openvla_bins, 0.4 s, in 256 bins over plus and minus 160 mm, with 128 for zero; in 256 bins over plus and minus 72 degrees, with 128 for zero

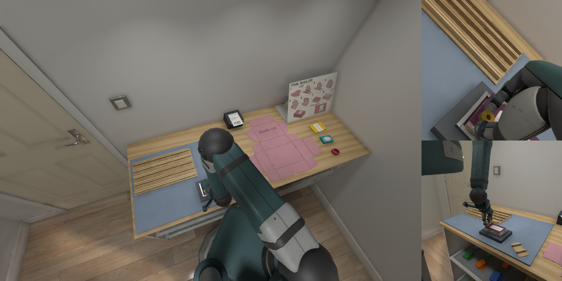R -30 288 943, -7 57 82, -49 -74 47, 4, tips 15 34 124, 15 62 125, 7 44 64. Base. Head 26 57. Camera 1023, 0 -54 -84

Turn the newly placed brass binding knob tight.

130 129 129 118 116 200 0 127 123 129 127 133 130 128 129 127 128 128 128 128 128
